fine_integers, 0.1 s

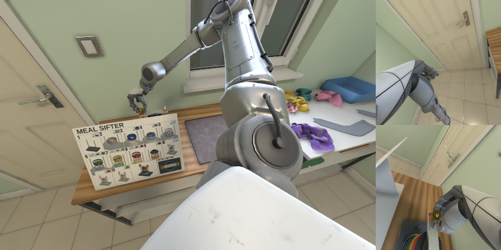R 638 -325 205, 0 0 -100, 90 44 0, 21, tips 15 31 134, 26 68 136, 7 67 135, -12 46 60. L 490 448 372, 0 0 -100, -100 0 0, 104, tips 9 10 133, 25 -112 135, 6 -113 135, -11 -113 131. Base. Head -51 45. Camera 105 -64 628, 44 -55 -71, -78 -62 0
63810,-32523,20478,16606,26665,-18,2076,1526,3061,13427,2598,6812,13591,694,6702,13541,-1160,4622,6027,49011,44813,37207,22210,-22199,-36,10370,877,989,13310,2490,-11247,13484,646,-11256,13531,-1139,-11329,13127,0,0,0,-8983,7865

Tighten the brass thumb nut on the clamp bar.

63536,-32419,20350,17643,26014,-69,599,1506,4439,13032,2506,5979,13344,664,5977,13275,-1163,4625,6020,49044,44944,37132,22202,-22201,-2,10370,877,989,13310,2490,-11247,13485,646,-11256,13531,-1139,-11329,13127,-3,-1,-4,-8954,7862
